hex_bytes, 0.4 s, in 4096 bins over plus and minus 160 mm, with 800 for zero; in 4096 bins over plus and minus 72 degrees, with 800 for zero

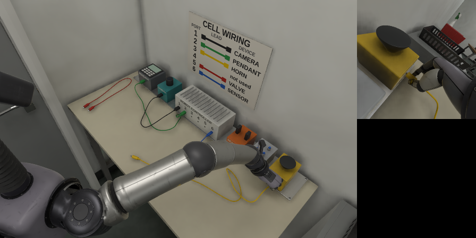R 354 854 469, 21 95 23, 73 0 -68, 1, tips 12 30 104, 13 50 106, 6 38 52, -8 36 47. Base. Camera 905, 0 72 69, 100 1 0

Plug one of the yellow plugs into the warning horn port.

8297F3814800800800FFF800800800800800800800800800800800800800800800
